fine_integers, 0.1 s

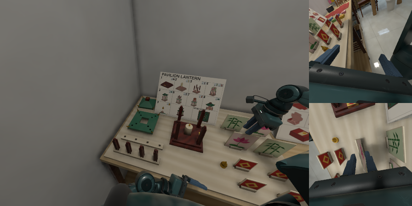R 327 -531 171, 11 18 -98, 83 -55 -1, 26. L 163 -195 58, -44 -81 -39, -60 58 -55, 110. Base. Camera 113 -23 590, 76 -20 -62, -26 -97 0
32722,-53138,17060,-26645,-14312,-2725,2558,16273,-19464,5838,4708,-20932,10762,11000,0,0,0

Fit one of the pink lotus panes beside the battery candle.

32581,-53549,16685,-26447,-14725,-2748,2558,16269,-19454,5842,4705,-20931,10763,11000,-1,-2,0
